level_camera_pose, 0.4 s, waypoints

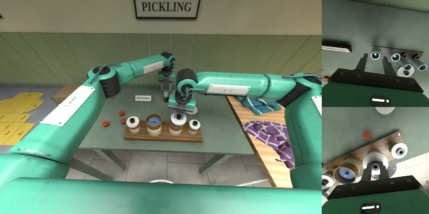R 91 434 325, 1 100 1, 97 0 -26, 23. L 37 486 616, 0 100 -1, 100 0 -9, 46. Base. Camera 589, 0 75 67, 100 0 0
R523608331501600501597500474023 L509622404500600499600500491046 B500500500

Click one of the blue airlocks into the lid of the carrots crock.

R521609329500600500597500474017 L509622404500600500600500492046
